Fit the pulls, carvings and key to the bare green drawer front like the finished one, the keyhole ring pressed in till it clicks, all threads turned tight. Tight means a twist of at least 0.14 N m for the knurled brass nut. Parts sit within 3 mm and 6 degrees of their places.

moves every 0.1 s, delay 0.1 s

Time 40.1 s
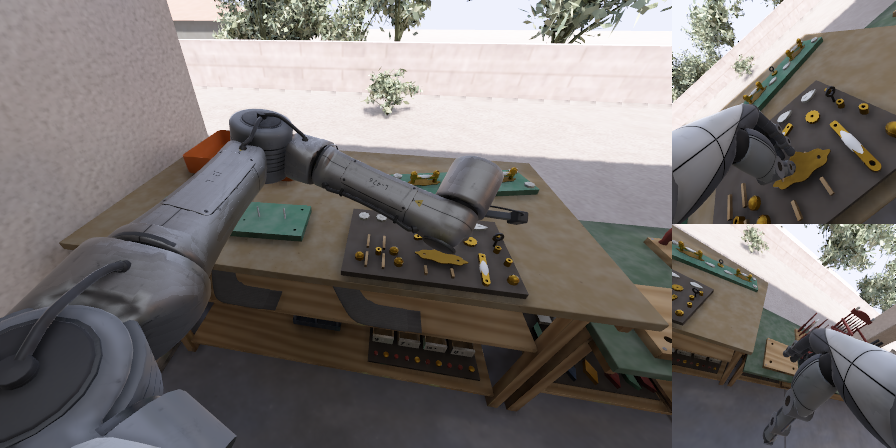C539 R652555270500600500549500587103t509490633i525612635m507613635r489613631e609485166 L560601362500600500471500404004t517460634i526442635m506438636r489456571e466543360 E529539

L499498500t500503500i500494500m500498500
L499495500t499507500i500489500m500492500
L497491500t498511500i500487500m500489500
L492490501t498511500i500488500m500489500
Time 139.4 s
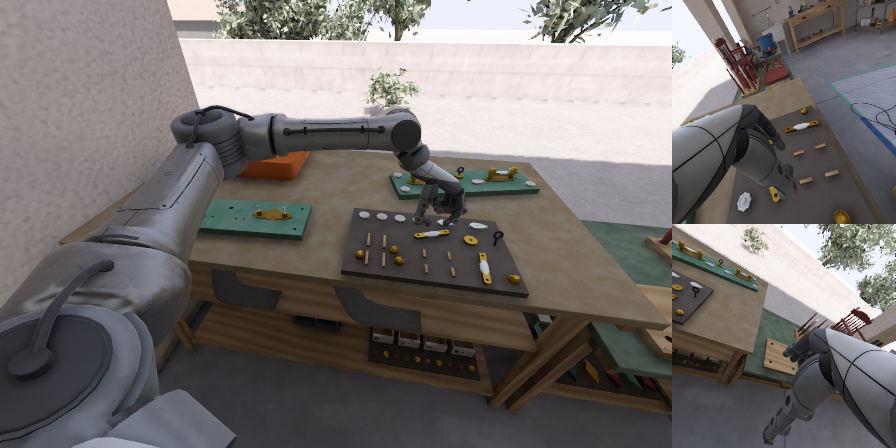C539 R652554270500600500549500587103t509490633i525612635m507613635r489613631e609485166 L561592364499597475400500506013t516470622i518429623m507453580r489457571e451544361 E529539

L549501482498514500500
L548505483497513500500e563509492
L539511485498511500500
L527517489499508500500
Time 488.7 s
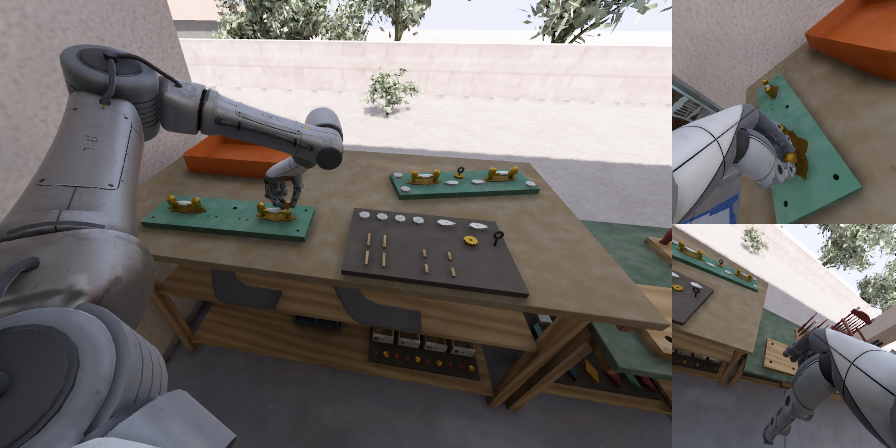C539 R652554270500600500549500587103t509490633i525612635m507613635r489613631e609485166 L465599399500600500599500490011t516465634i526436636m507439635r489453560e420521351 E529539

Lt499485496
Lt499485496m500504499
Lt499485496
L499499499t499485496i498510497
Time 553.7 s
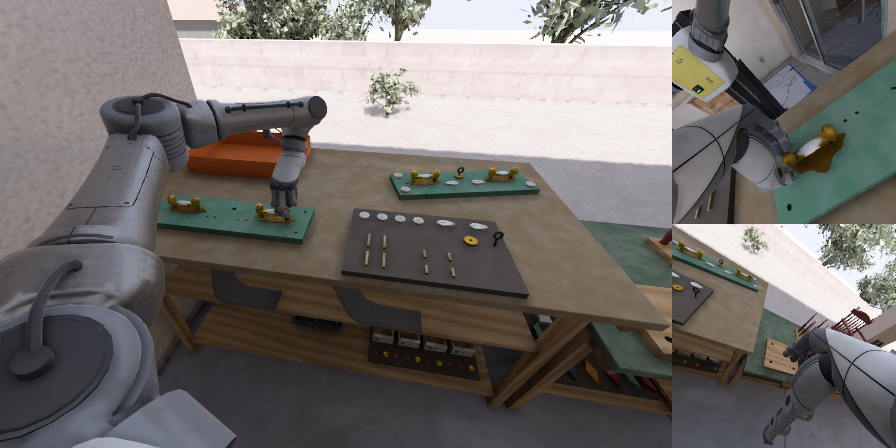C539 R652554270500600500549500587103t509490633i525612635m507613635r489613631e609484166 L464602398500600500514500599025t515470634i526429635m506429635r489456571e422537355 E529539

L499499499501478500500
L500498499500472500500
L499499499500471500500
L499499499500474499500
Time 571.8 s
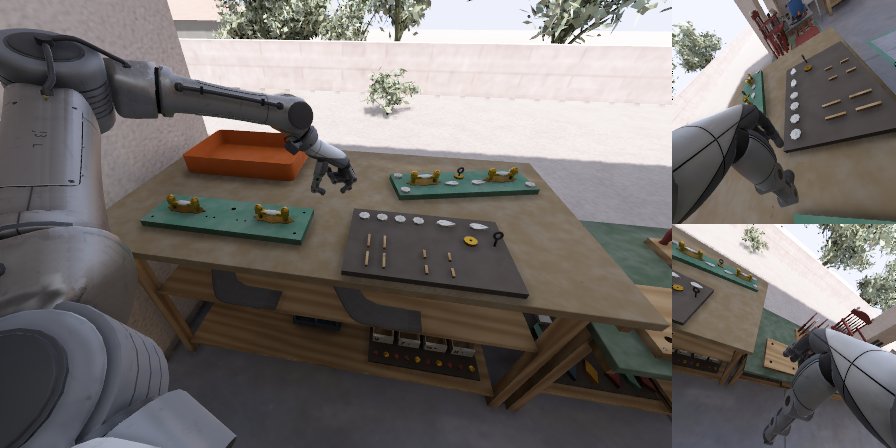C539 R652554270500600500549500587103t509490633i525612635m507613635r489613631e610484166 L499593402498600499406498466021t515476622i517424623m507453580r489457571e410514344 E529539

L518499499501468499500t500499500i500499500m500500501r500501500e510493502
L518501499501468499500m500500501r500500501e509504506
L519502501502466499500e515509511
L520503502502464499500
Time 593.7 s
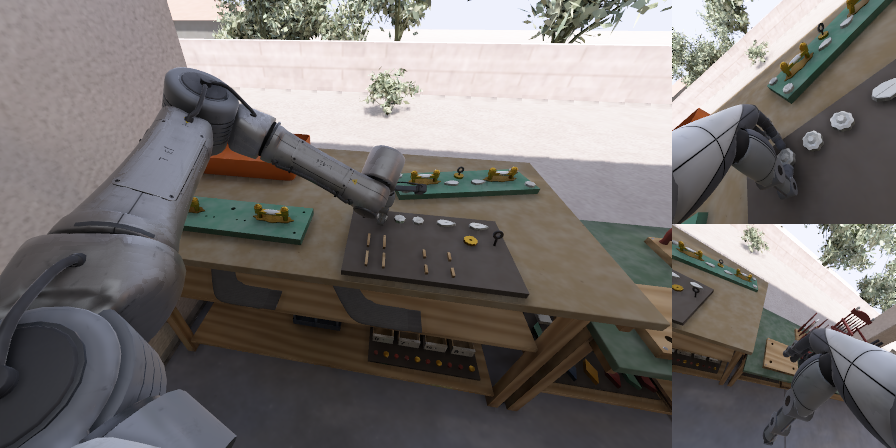C539 R652554270500600500549500587103t509490633i525612635m507613635r489613631e609484166 L531612400500600500483500402013t516470622i518430625m507453580r489457571e444529359 E529539

Lt500496499i500504498m500500499r500500499
Lt501493498i501507497m500500496r500500497
Lt500493498r500500497
Lt500495499i501505498m500500497r500500497
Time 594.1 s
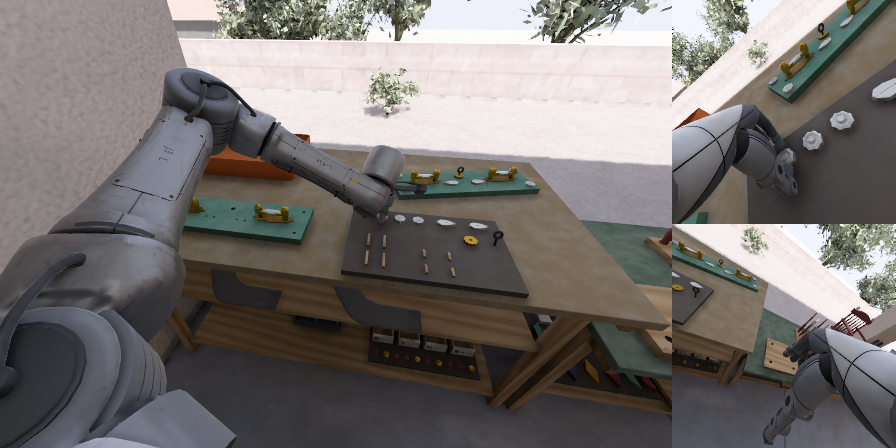C539 R652554270500600500549500587103t509490633i525612635m507613635r489613631e609484166 L531612401500600500483500402011t516469622i518431623m507453577r489457569e444529359 E529539

Lt500495499m500500497r500500497
Lt500495499m500500497r500500497
L499499499t500495499m500500497r500499498
L499496499
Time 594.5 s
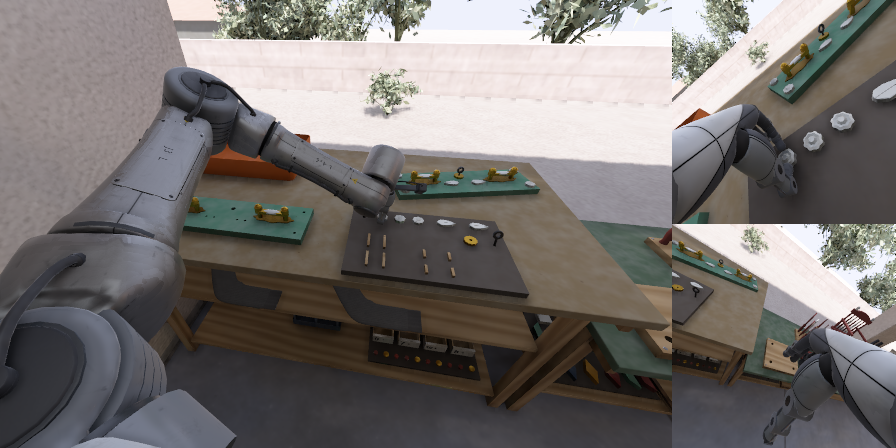C539 R652554270500600500549500587103t509490633i525612635m507613635r489613631e609484166 L531612400500600500483500402010t517469622i518431623m507453573r489456565e444529359 E529539

L499492499t500495499m500499499r500499499
L499488499t500494498i500505498m500499498r500499498
L499485499t500496499i500503499
L499484499t500497499i500503500m500501500
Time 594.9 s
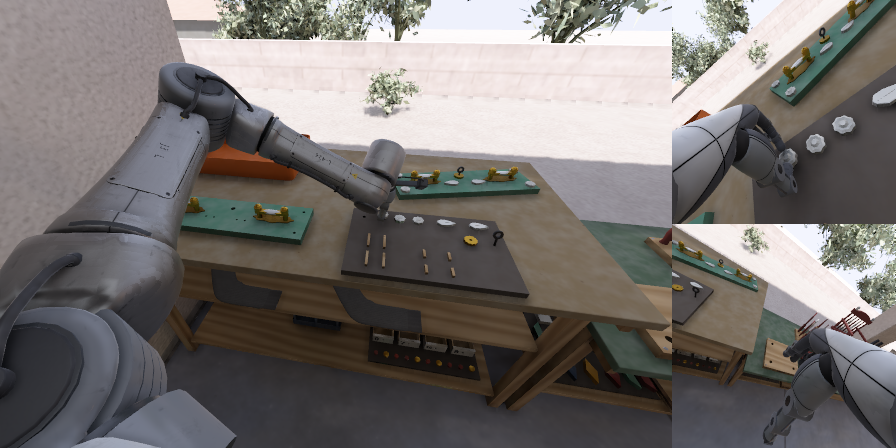C539 R652554270500600500549500587103t509490633i525612635m507613635r489613631e609484166 L531608400500600500483500402011t517468622i518431623m507452571r489455563e443527358 E529539

L499486500t500497499m500500501r500500501
L499491500t500497499m500500502
Lt500497499r500500502
hold
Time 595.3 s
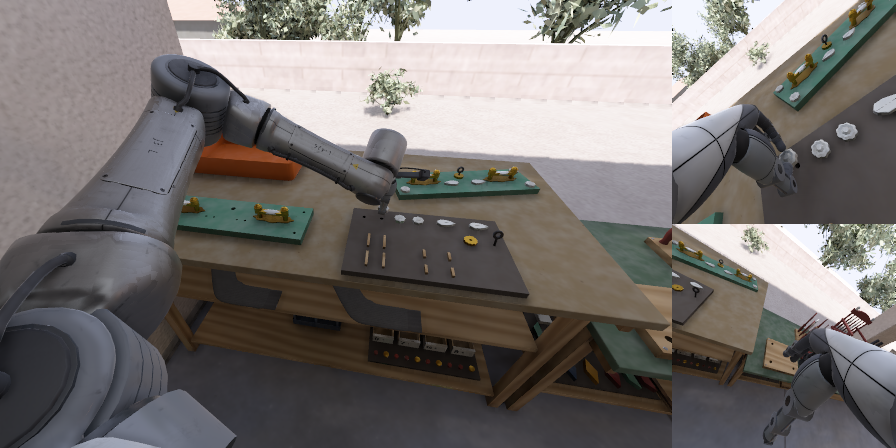C539 R652554270500600500549500587103t509490633i525612635m507613635r489613631e609484166 L531604400500600500483500402010t517468622i518431624m507452573r489455565e442525357 E529539

hold
L499493499
L498485499
L489476500e490485495
L478471500500500499500e479482492
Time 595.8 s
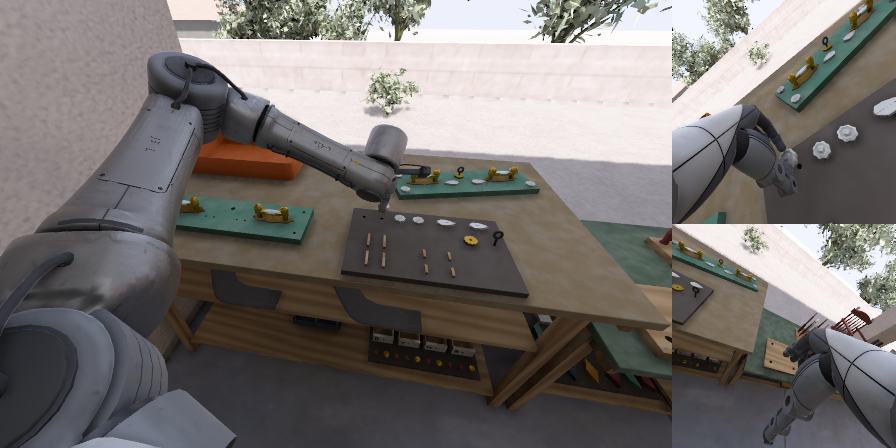C539 R652554270500600500549500587103t509490633i525612635m507613635r489613631e609484166 L530600400500600500482500402010t517468622i518431624m507452573r489455565e440522356 E529539

L463474500e465486489
L451483500e455493487
L445492500500499499500t500497499i501504498e452498485
L444497501t500496499m500500499r500500499e452499482
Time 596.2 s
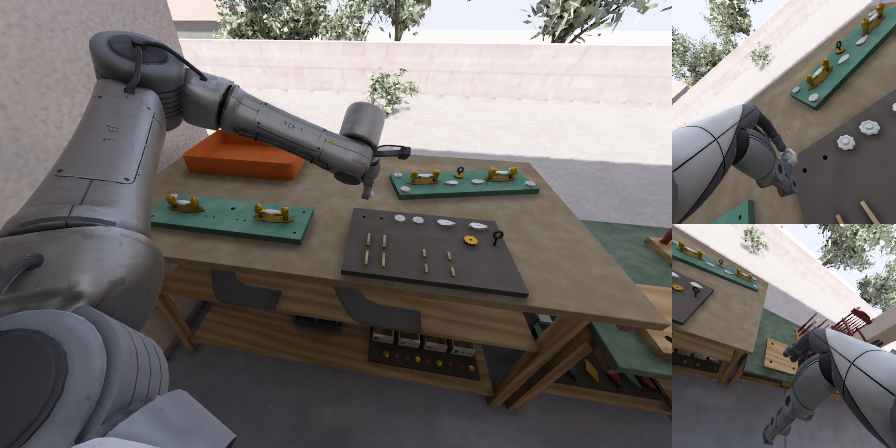C539 R652554270500600500549500587103t509490633i525612635m507613635r489613631e609484166 L514591401501600501483501402010t517468622i518431624m507452573r489455565e422518351 E529539

L444500501t500495499i501505498m500500498r500500498e453501480
L445500500500500500500t500496499i501504498e455503478
L445500500501500499500t500495499i501505498e456503475
L444499500t500494499i501506498m500499498r500499498
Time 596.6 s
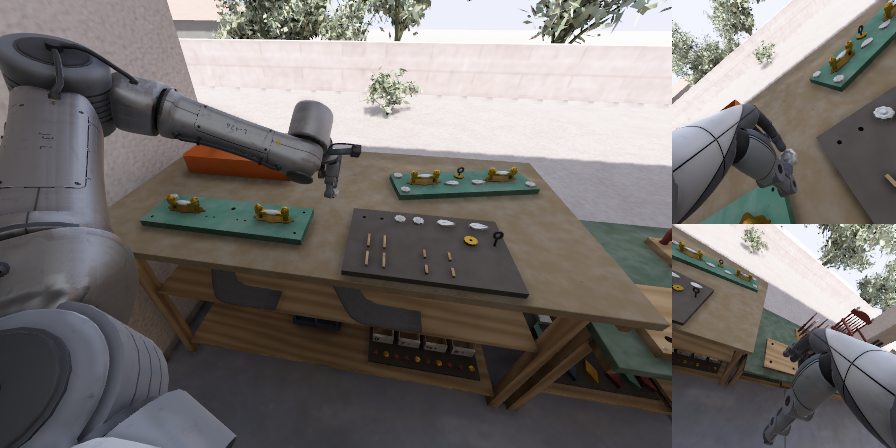C539 R652554270500600500549500587103t509490633i525612635m507613635r489613631e610484166 L490591401502600501483502401010t517468622i518431624m507452571r489455563e401518340 E529539

L445499500t500495499i501505498
L445499500500500499500t500494498
L446499500t500494498i501506498m500500499r500500499
L445499499t500493497i501507497
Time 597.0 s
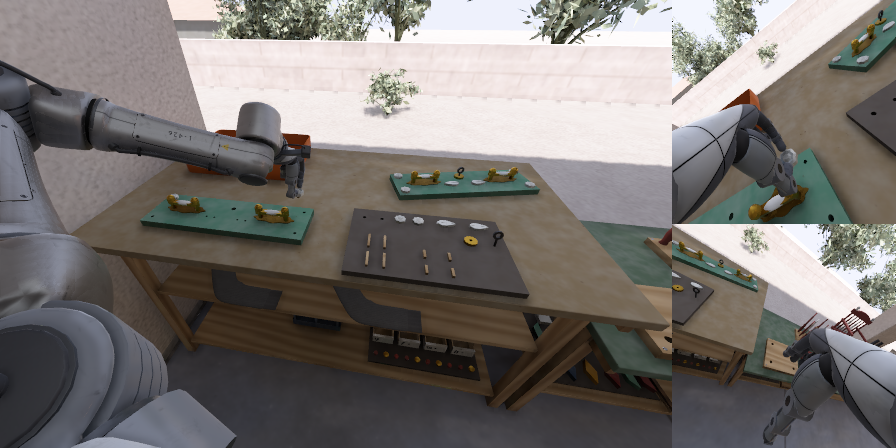C539 R652554270500600500549500587103t509490633i525612635m507613635r489613631e610485166 L467591401504600502483503401011t517468622i519431624m507451569r489454561e384520327 E529539

L445499500t500492498i501508497m500500499
L445499500501500499500t500492498r500499499
L445499500t500493498
L446499499t500492498
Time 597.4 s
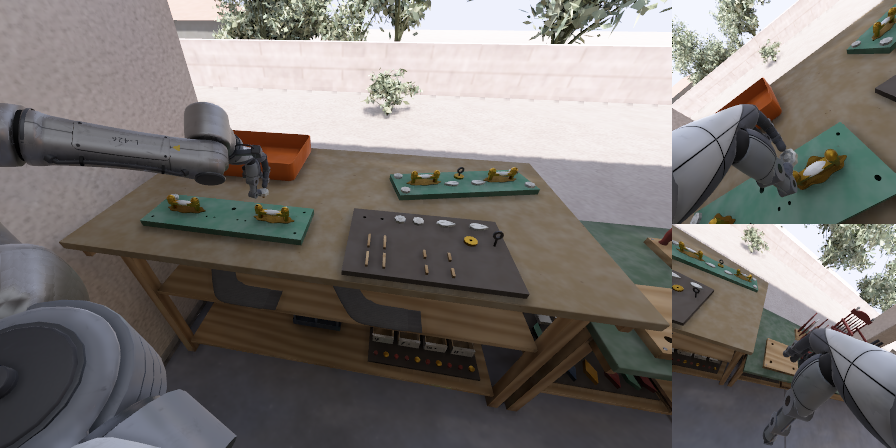C539 R652554270500600500549500587103t509490633i525612635m507613635r489613631e610485166 L443591402505600503483504402010t517468622i518431624m507451568r489453560e373522312 E529539

L446499500500499499500t500492498
L446499500t500492498e485505472
L446499500t500492497
L446499499501500500500t500492497
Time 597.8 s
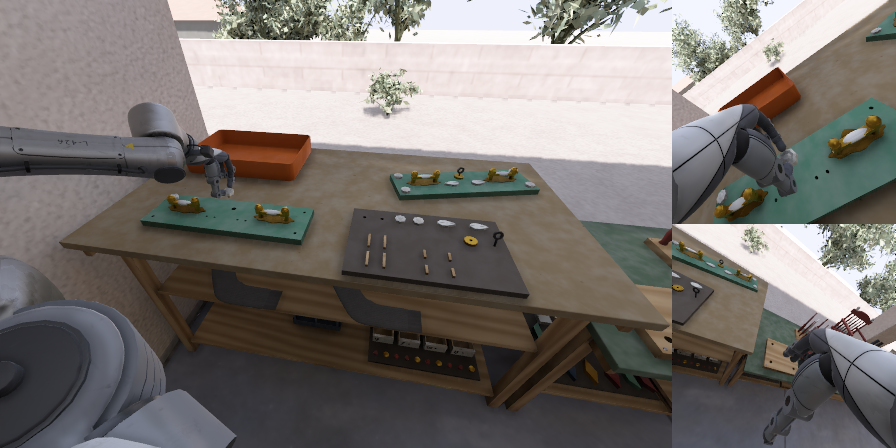C539 R652554270500600500549500587103t509490633i525612635m507613635r489613631e610485167 L420591402506600503484504401010t517468623i518432624m507451568r489453560e367523299 E529539

L445499499501500499500t500492497
L445499499t500493498
L446499500501500500500t500493498
L446500500501500500500t500493498e496505490
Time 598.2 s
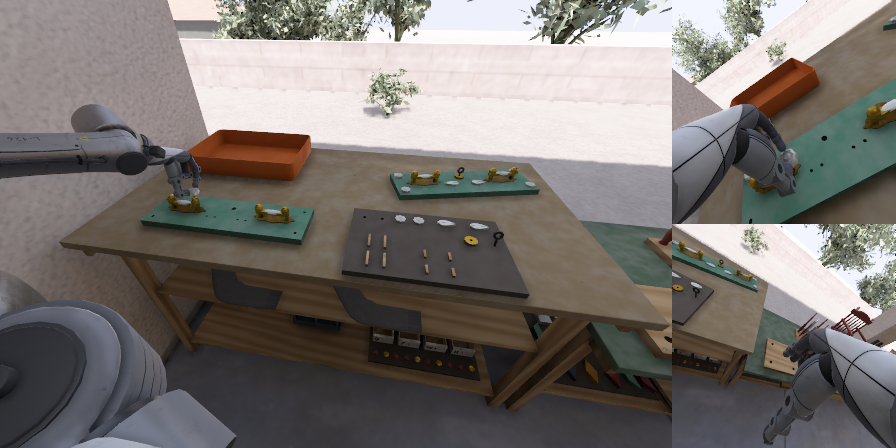C539 R652554270500600500549500587103t509490633i525612635m507613635r489613631e610485167 L397591402508600504484506402010t517468622i518431624m507451568r489453560e364523291 E529539

L447503500t500492498e497506494
L448507500501500500500t500492498e498505498
L454517499t500492498e500503503
L464526499500500500500t500492497e502503508
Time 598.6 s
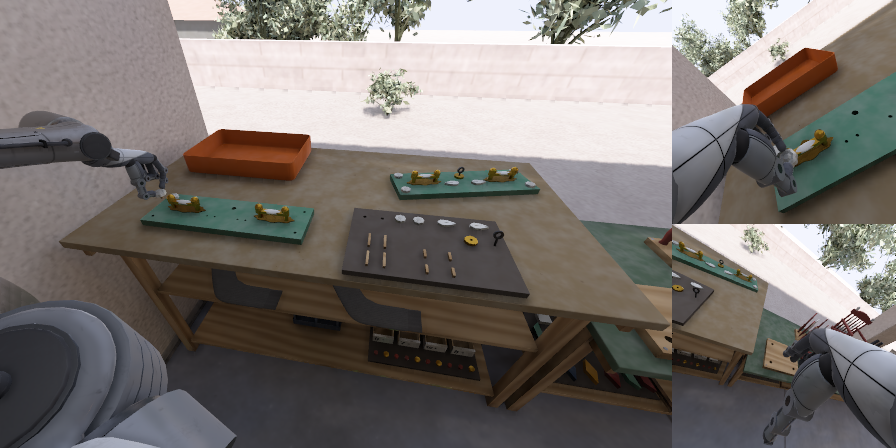C539 R652554270500600500549500587103t509490633i525612635m507613635r489613631e610485167 L374594403509599506484507402010t517468623i518431624m507451568r489453560e363526290 E529539

L478527499500500500500t500492497
L492521499t500492497
L499514499t500493498
L500508499t500494498i501507497
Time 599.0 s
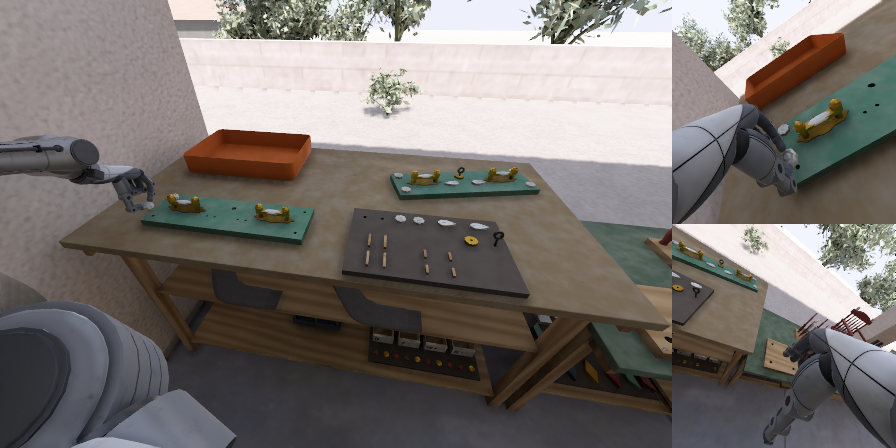C539 R652554270500600500549500587103t509490633i525612635m507613635r489613631e610485166 L366605403510599505484507402010t517468622i518431624m507451568r489453560e364526294 E529539

L500504499t500496498i501505498m500500501r500501501
L500501499t499497499i500504499m500501502r500501503
Lt499496499m500501503r500501503
Lt499496499m500501503r500501503
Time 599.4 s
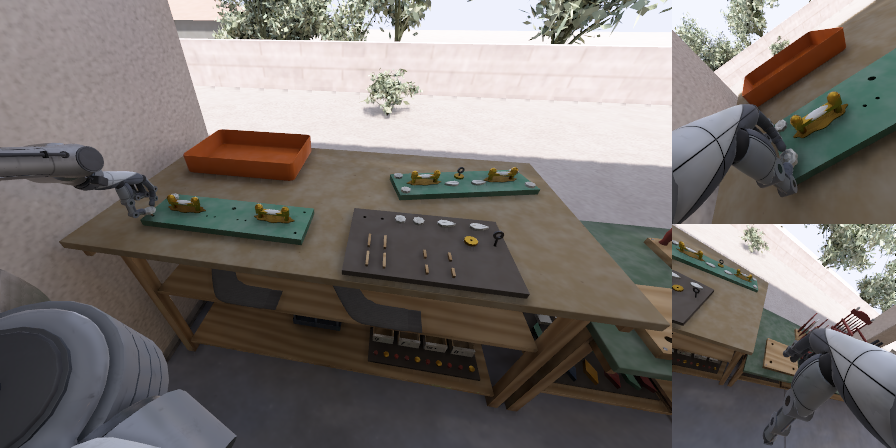C539 R652554270500600500549500587103t509490633i525612635m507613635r489613631e610485167 L366607403509599505484507402010t517468622i518432624m507452570r489454562e364526295 E529539

Lt500496499
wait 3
L501498498
L502498498
hold
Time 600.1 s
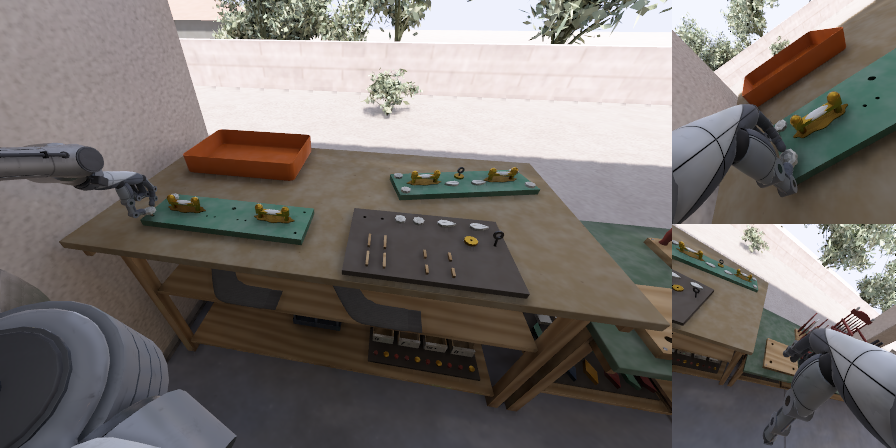C539 R652554270500600500549500587103t509490633i525612635m507613635r489613631e610485167 L366607403509599506484507402010t517468622i518432624m507453572r489455564e364526294 E529539

hold
Lt500496499m500500501r500500501
Lt500496499
Lt499496499
L501499499t499496499i501504498
Lt499496499
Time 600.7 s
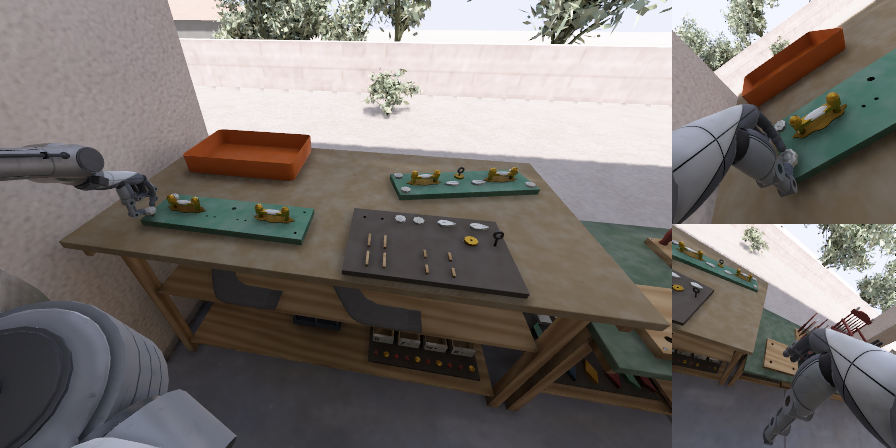C539 R652554270500600500549500587103t509490633i525612635m507613635r489613631e610485167 L367607403509599506484507402010t517468622i518432624m507453573r489455565e364526294 E529539

L500500499t499496499
L500501499t499496499
L500502499t499496499
L500503499t499496499
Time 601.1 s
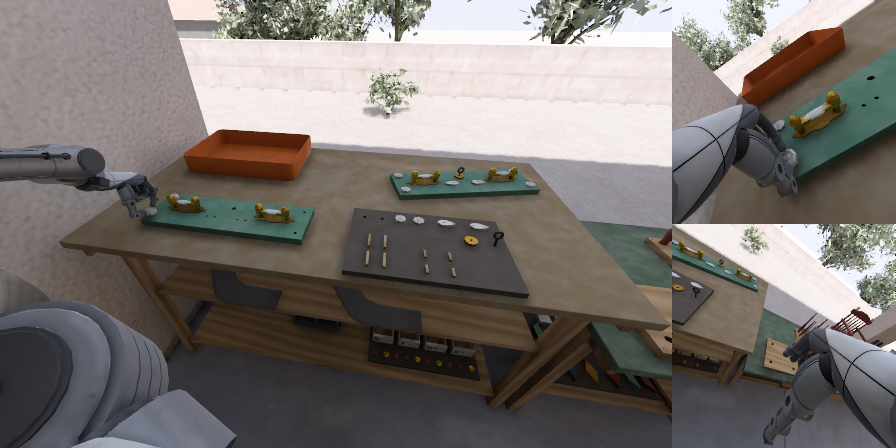C539 R652554270500600500549500587103t509490633i525612635m507613635r489613631e610485167 L367608403509599506484507402010t517468622i518432624m507453573r489455565e364526295 E529539

L500504498t499496499
L500504499t499496499
L500504499t499496499
L501502499t499496499
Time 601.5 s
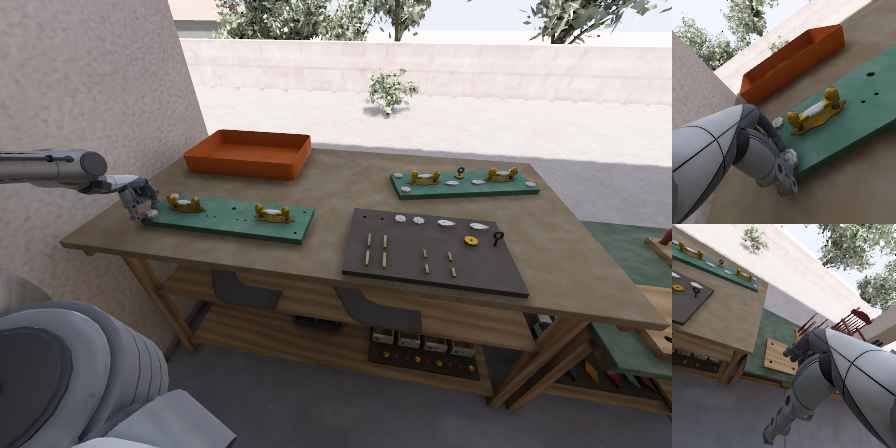C539 R652554270500600500549500587103t509490633i525612635m507613635r489613631e610485167 L366610403509599506484507402010t517468623i518432624m507453573r489455565e365526296 E529539

Lt499496499
Lt499496499
Lt499496499
Lt499496499
Lt499498499i500502499
Lt500499500i500501500
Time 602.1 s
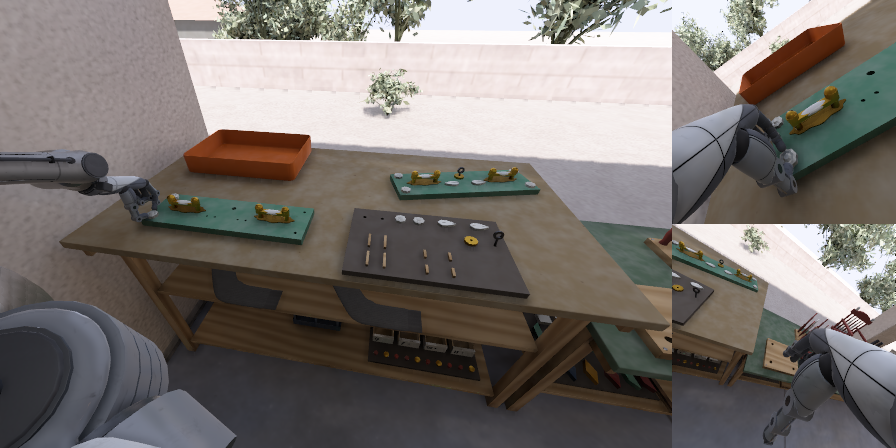C539 R652554270500600500549500587103t509490633i525612635m507613635r489613631e610485167 L367610403509599506484507402010t517468623i518432624m507453573r489455565e365526296 E529539

Lt500501500i500499500
L500499499
Lt500502500i500498500
Lt499504500i499496500m500500503r500501502
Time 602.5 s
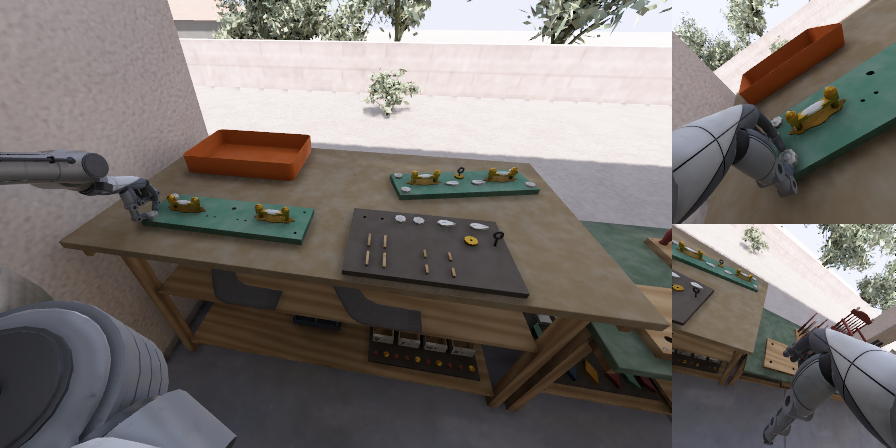C539 R652554270500600500549500587103t509490633i525612635m507613635r489613631e610485167 L367611403509599505484507402011t516469623i518431624m507453573r489455565e365526296 E529539

Lt499506500i499494500m500500505r500501504
Lt499504500m500500505r500501505
Lm500500504
hold
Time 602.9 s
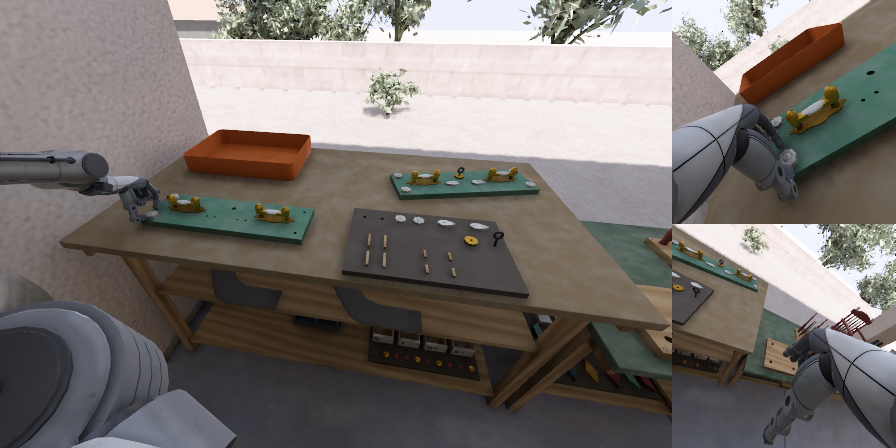C539 R652554270500600500549500587103t509490633i525612635m507613635r489613631e610485167 L367611403509599506484507402019t516474623i517425624m507453578r489456570e365526296 E529539

L500495498r500500501
L500489498
L503479499
L508466499
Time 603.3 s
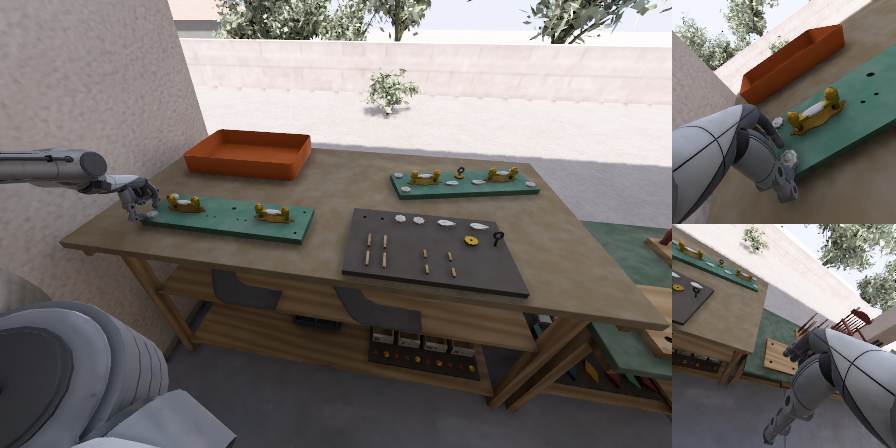C539 R652554270500600500549500587103t509490633i525612635m507613635r489613631e610485167 L367608402509599505484507402020t516474623i517425624m507453580r489456571e364526294 E529539

L520462498
L535468498
L548479499499500501500
L554489498
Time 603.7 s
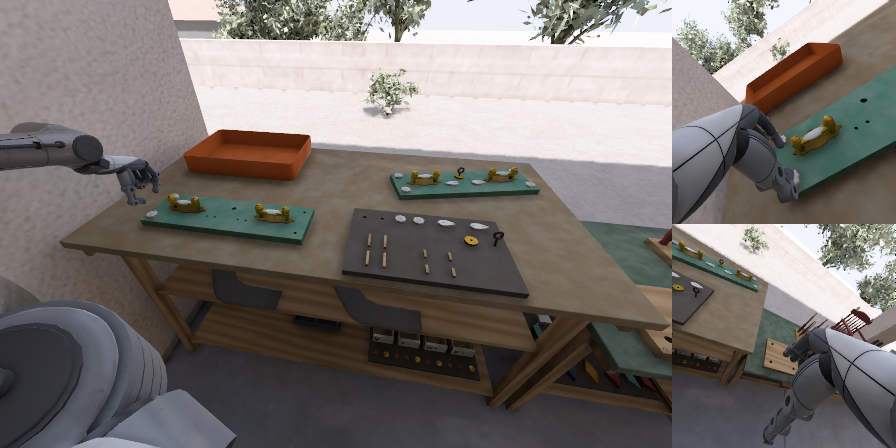C539 R652554270500600500549500587103t509490633i525612635m507613635r489613631e610485167 L378594403509599505484507402020t516474623i517425624m507453580r489456571e364523290 E529539

L556495498
L556498498500500500500e503500510
L556499498e504503515
L556499498500500500500
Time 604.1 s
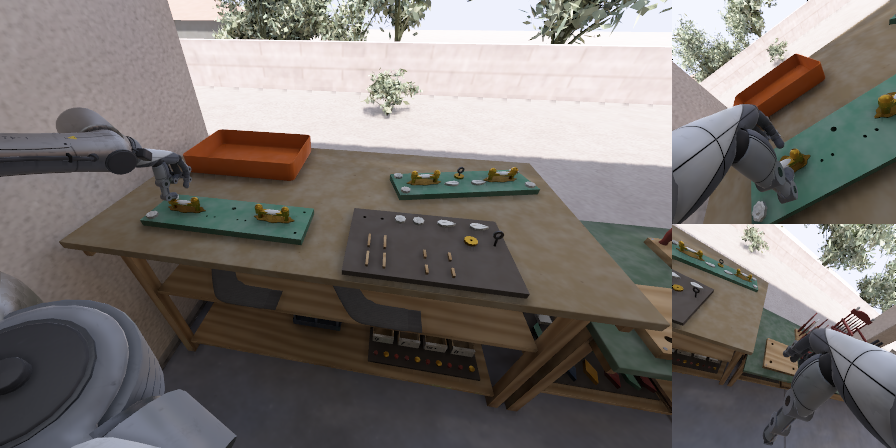C539 R652554270500600500549500587103t509490633i525612635m507613635r489613631e610485167 L401592402507600504484505401020t516474623i517425624m507453580r489456571e365523294 E529539

L556499497499500500500
L556499497499500501500
L555499498
L555499498
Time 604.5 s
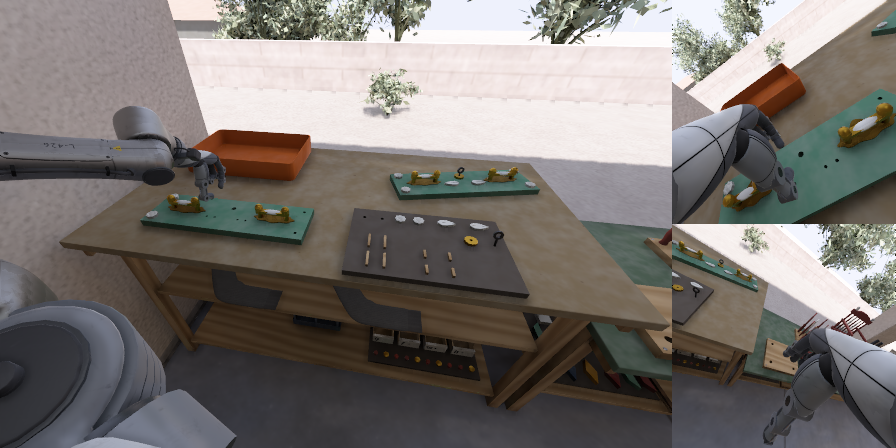C539 R652554270500600500549500587103t509490633i525612635m507613635r489613631e610485167 L425592401505600503484504401020t516474623i517425624m507453580r489456571e369522305 E529539

L555499498500500500500
L556499498
L556499498499500501500
L555499498
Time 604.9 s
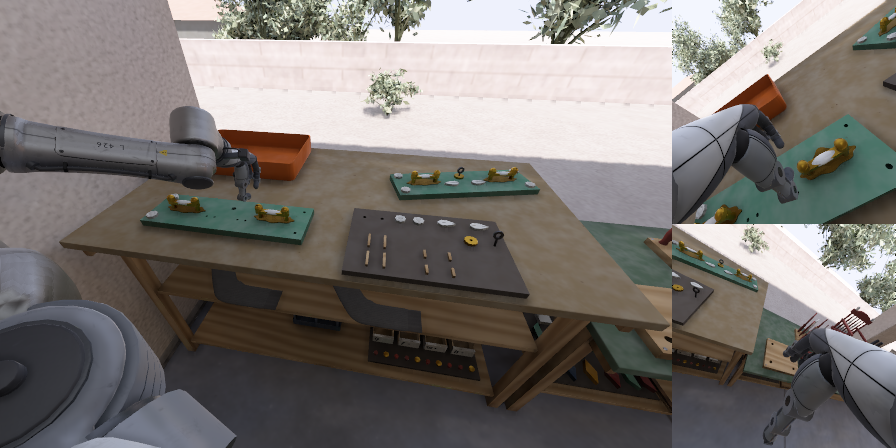C539 R652554270500600500549500587103t509490633i525612635m507613635r489613631e610484167 L449592401505600503484504401020t516474623i517425624m507453580r489456571e378522319 E529539

L556499498e531497536
L555499497500500501500
L555498497
L555499498
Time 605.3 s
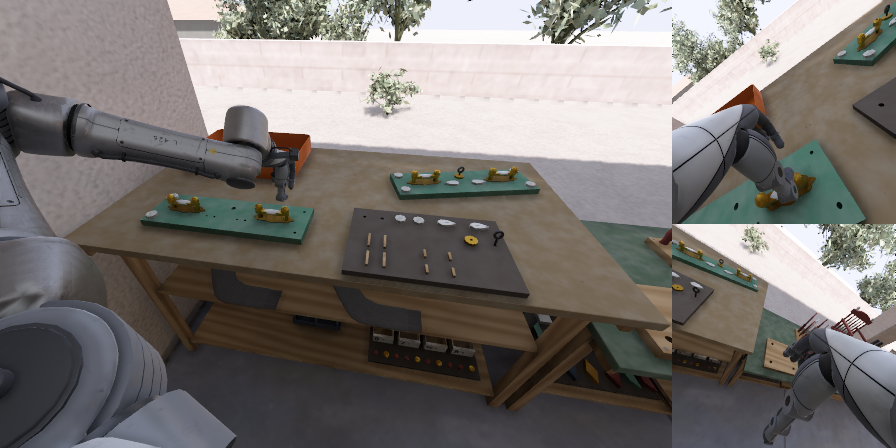C539 R652554270500600500549500587103t509490633i525612635m507613635r489613631e610484166 L473592400503600502484503401020t516474623i517425624m507453580r489456571e392520334 E529539

L555499498499500500500
L555499498e547497530
L555499498500500501500
L555498498
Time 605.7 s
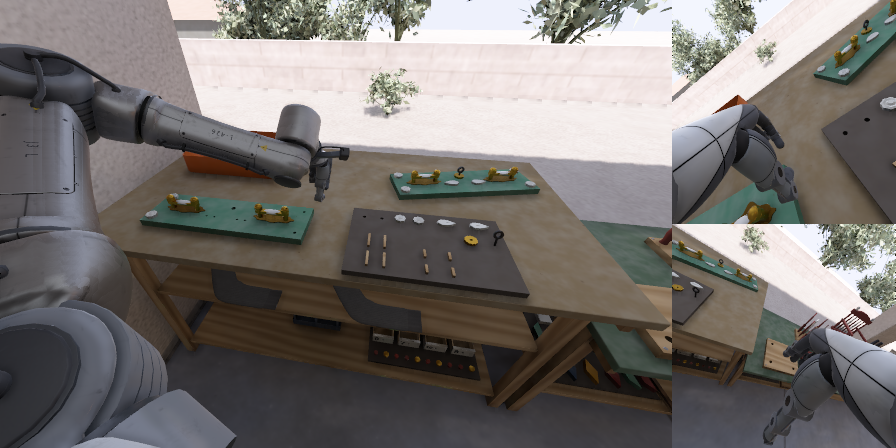C539 R652554270500600500549500587103t509490633i525612635m507613635r489613631e610484166 L497592400503600501485501401020t516474623i517425624m507453580r489456571e411520347 E529539

L554499498500500501500
L554499498e553499518
L555500498e555500515
L555501498500500500500e555503512
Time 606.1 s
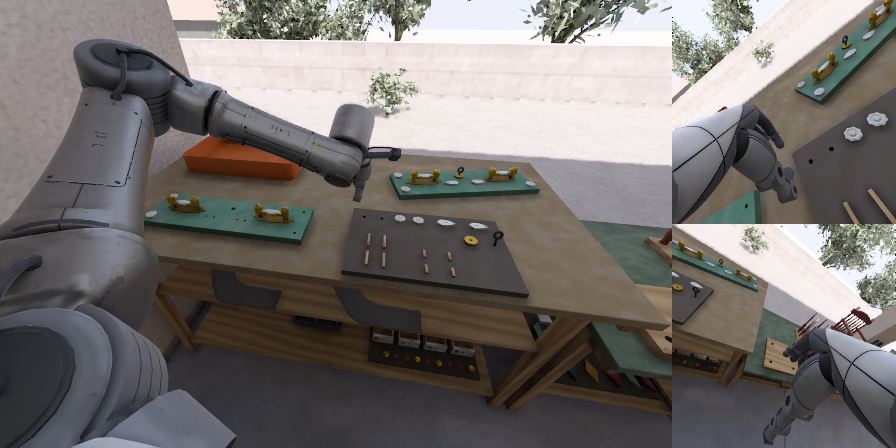C539 R652554270500600500549500587103t509490633i525612635m507613635r489613631e609484166 L521593399501600500485501401020t516474623i517425624m507453580r489456571e433520355 E529539

L547507498e548507509
L535514498500500500500
L520518499
L507516500
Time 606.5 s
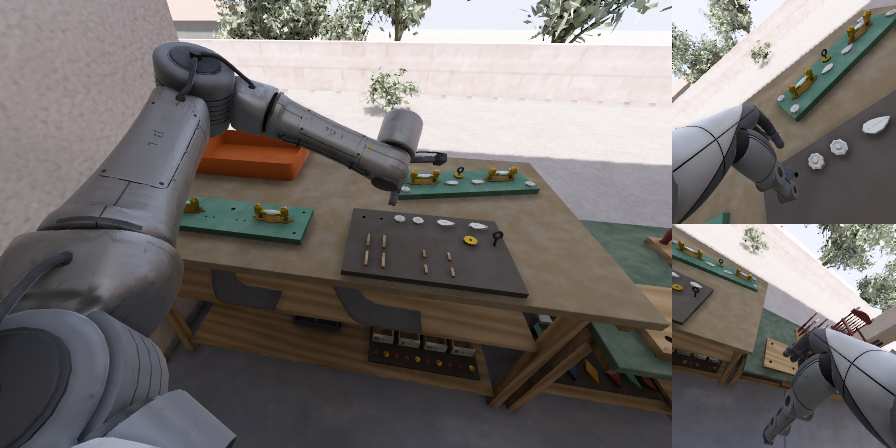C539 R652554270500600500549500587103t509490633i525612635m507613635r489613631e609484166 L539597398500600499485499401020t516474623i517425624m507453580r489456571e449523358 E529539

L500511500
L498505500
L498501499
hold
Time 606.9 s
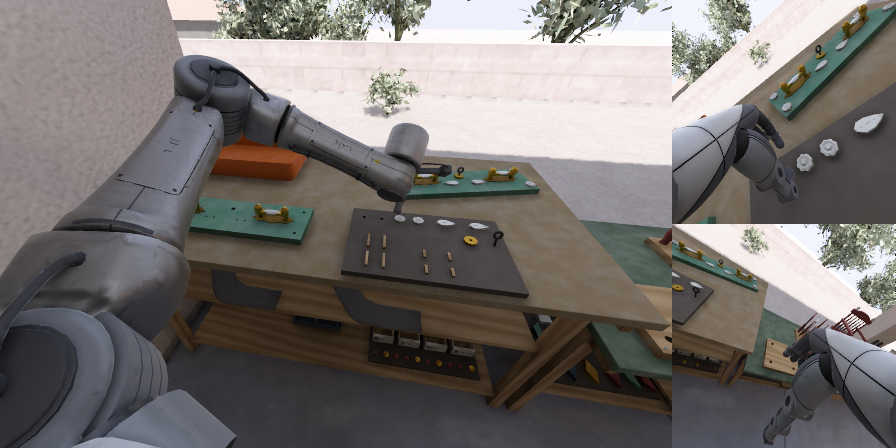C539 R652554270500600500549500587103t509490633i525612635m507613635r489613631e609484166 L540601399500600500485500401020t516474623i517425624m507453580r489456571e450525358 E529539

hold
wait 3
L497500500
hold
hold
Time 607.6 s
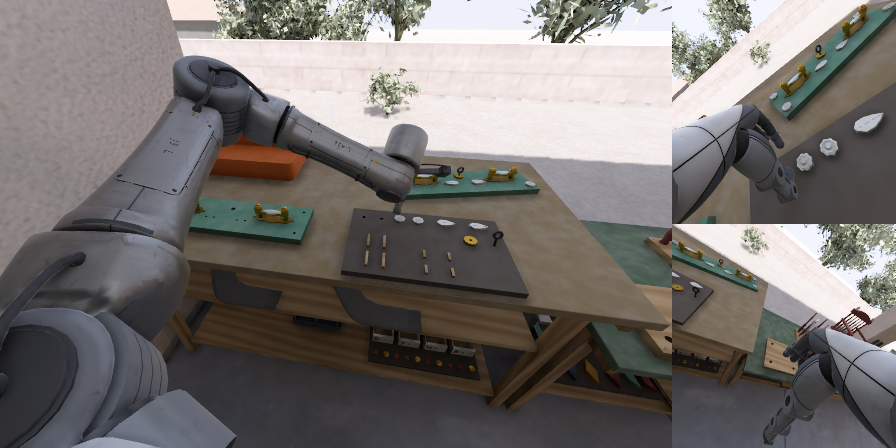C539 R652554270500600500549500587103t509490633i525612635m507613635r489613631e609484166 L539602399500600500485500401020t516474623i517425624m507453580r489456571e449526358 E529539

L499499500
hold
Li500499500
L503503499t500501500
L507507498500501500500
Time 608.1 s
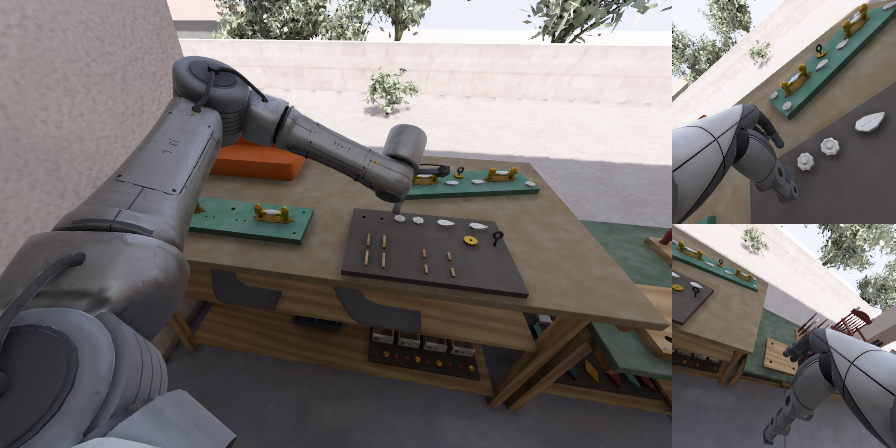C539 R652554270500600500549500587103t509490633i525612635m507613635r489613631e609484166 L540602399500600500485500401020t516475623i517424624m507453580r489456571e450526358 E529539

L509516498
L507523498500502500500
L503521499e509512502
L500515499
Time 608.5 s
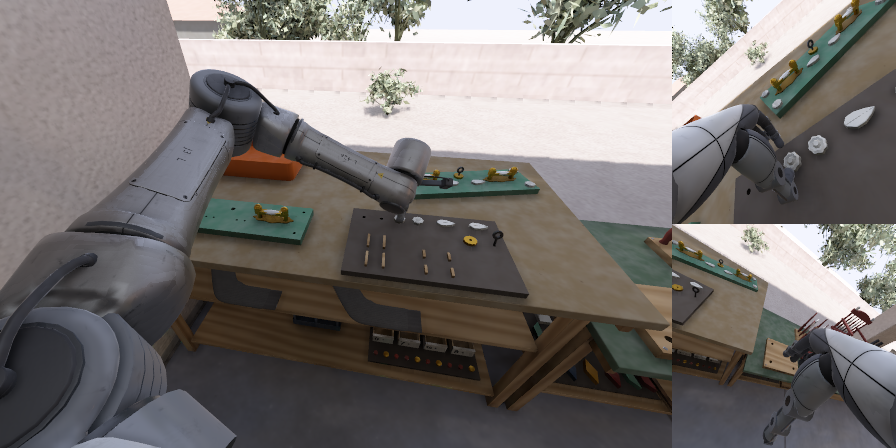C539 R652554270500600500549500587103t509490633i525612635m507613635r489613631e609484166 L543610398500600500483499402021t515475623i517424624m507453580r489456571e454531359 E529539

L499507499
hold
L499500500
hold
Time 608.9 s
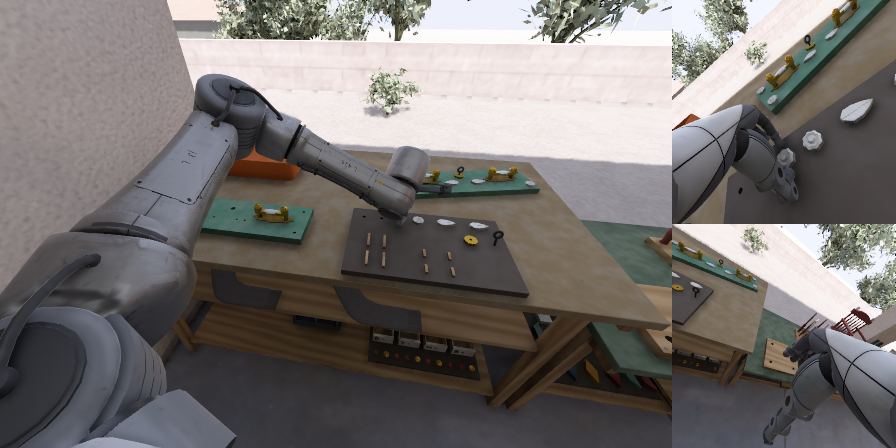C539 R652554270500600500549500587103t509490633i525612635m507613635r489613631e609484166 L543612398500600500483500402021t515475623i517424624m507453580r489456571e454532359 E529539

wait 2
Lt501496500i501504500
Lt501494500i501506500
Li501506500
Lt501495500i500506500
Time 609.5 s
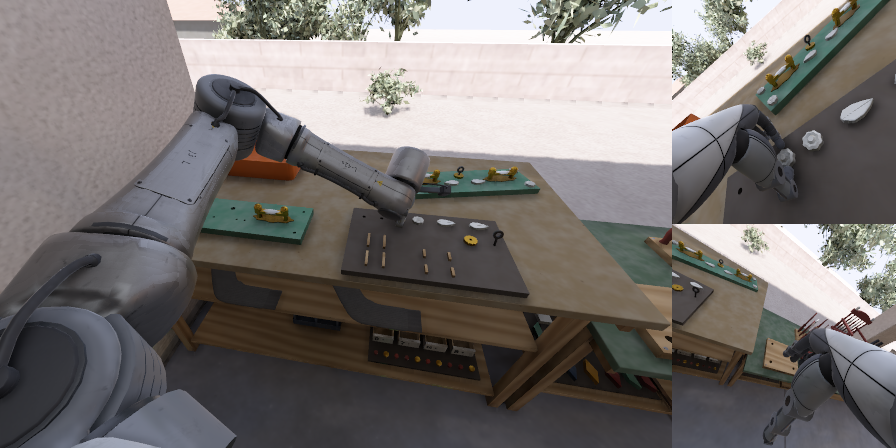C539 R652554270500600500549500587103t509490633i525612635m507613635r489613631e609484166 L543612398500600500483500402015t516471623i518428624m507453580r489456571e454532359 E529539

Lt500498499i500502499
Lt500496499i500504498m500500499r500500499
Lt500493498i501507497m500500496r500500497
Lt500493498i501507497
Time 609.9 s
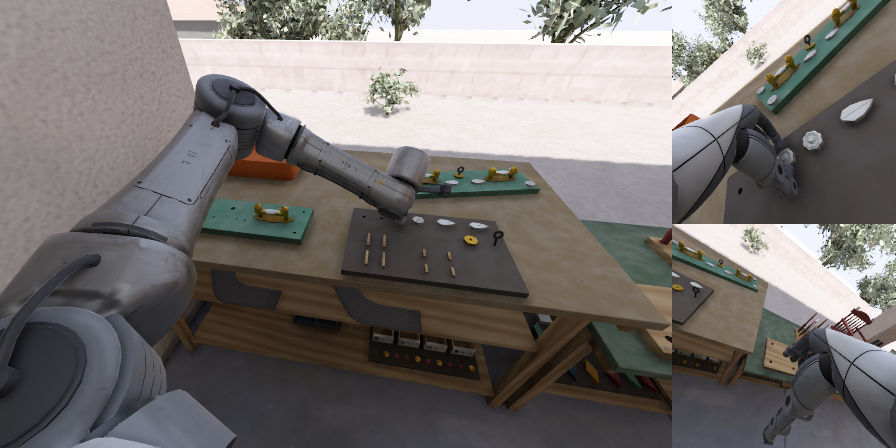C539 R652554270500600500549500587103t509490633i525612635m507613635r489613631e609484166 L543612398500600500483500402012t516470622i518430624m507453579r489456570e454532359 E529539

Lt500494498i501505498m500500497r500500497
Lt500495499m500500497r500500497
Lt500495499m500500497r500500497
Lt500495499m500500497r500499497
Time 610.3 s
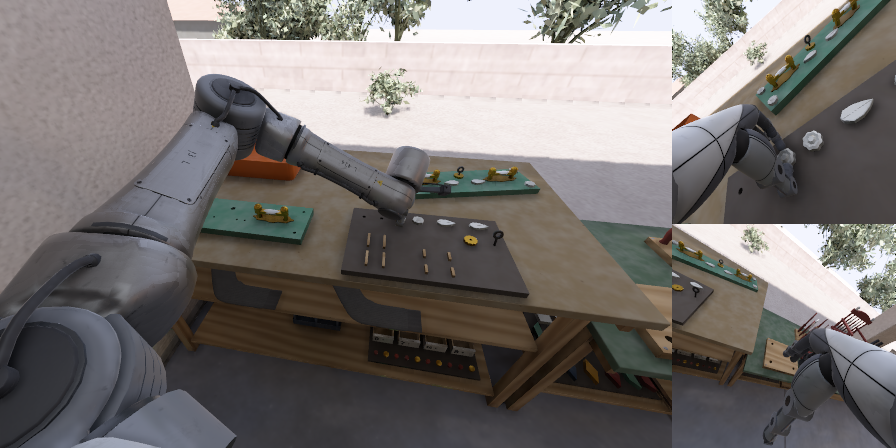C539 R652554270500600500549500587103t509490633i525612635m507613635r489613631e609484166 L543612398500600500483500402012t516469622i518430623m507453574r489456566e454532359 E529539

L499498499
L499495499
L499492500
L499488500t500493498i501505498m500499499r500499499
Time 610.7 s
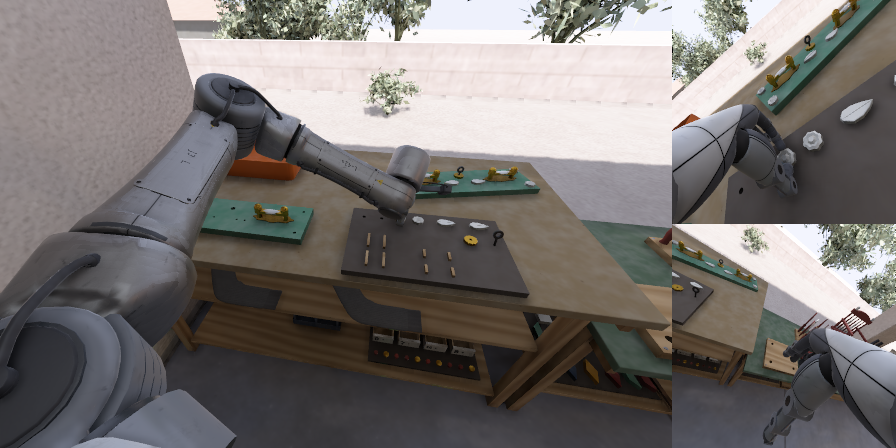C539 R652554270500600500549500587103t509490633i525612635m507613635r489613631e609484166 L543611398500600500483500402011t516469622i518431623m507453572r489455564e454531359 E529539

L499485500
L499483499t500493498i501506498m500499497r500499498
L499486499
L499491500
